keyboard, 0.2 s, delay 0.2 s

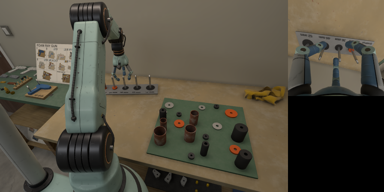R -172 513 853, 0 100 1, -88 0 47, 57, tips 0 -36 147, 32 18 146, -32 18 147. Base. Camera 664, -6 62 78, 100 9 0

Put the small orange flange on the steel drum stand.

> d36 f3 s32 q1
